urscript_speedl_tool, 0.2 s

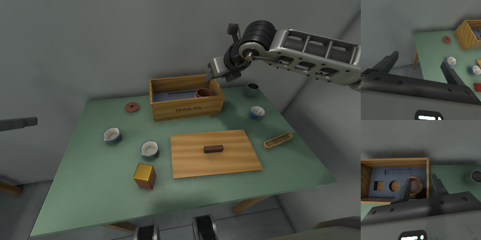R 128 284 457, -17 78 60, 93 -6 35, 52. L -416 257 235, 18 64 75, 97 0 -23, 110. Base. Head -9 49. Camera 418, 0 75 66, 100 0 0

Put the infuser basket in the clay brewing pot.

speedl(in_tool([-0.010, 0.109, 0.008, 0.23, -0.32, -0.59]), a=5) # right
rq_move(149) # right
speedl(in_tool([0.000, 0.000, 0.000, 0.00, 0.00, 0.00]), a=5) # left
rq_move(0) # left
set_base([0.000, 0.000, 0.00])
set_head([0.00, 0.00])
